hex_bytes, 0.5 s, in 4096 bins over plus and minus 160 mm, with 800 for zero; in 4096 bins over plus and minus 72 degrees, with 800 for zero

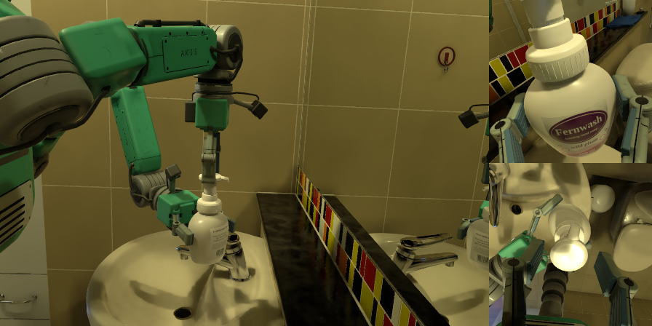R -52 172 698, -1 100 1, -3 1 -100, 58. L -47 283 694, 67 14 -72, -73 0 -68, 85. Base. Camera 384, 1 21 98, 100 -5 0

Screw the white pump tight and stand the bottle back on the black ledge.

7F67F3A778008008007F1800800800800800800837800800800
